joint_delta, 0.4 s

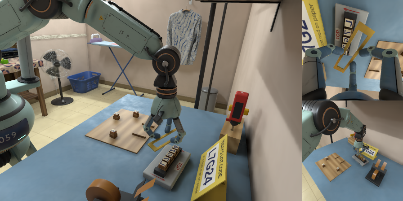R joints -13 50 62 -1 57 -142, 629 152 98, 6 3 -100, -91 42 -4, 38, tips 0 -32 133, 21 13 131, -21 13 131. Torso joints 272. Base. Camera 769 -322 442, -35 85 -40, 91 41 5

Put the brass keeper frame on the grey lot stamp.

R521554434506519306486t500504498i498498499m502498499 B500500500
